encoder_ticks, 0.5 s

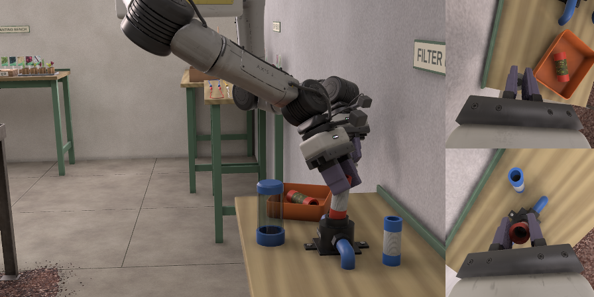R joints 64 29 -106 86 29 -53 -94, 576 -145 132, 54 0 -84, 1 -100 0, 30. L joints -6 3 -9 106 22 -69 147, 433 132 112, 45 -39 -80, -65 -76 0, 12. Torso joints 543. Camera 1117 -1081 445, -66 72 -22, 74 67 -2
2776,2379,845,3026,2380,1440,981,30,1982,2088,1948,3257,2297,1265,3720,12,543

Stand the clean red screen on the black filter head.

2733,2389,853,3047,2226,1428,1069,18,1982,2088,1948,3257,2297,1265,3720,0,543
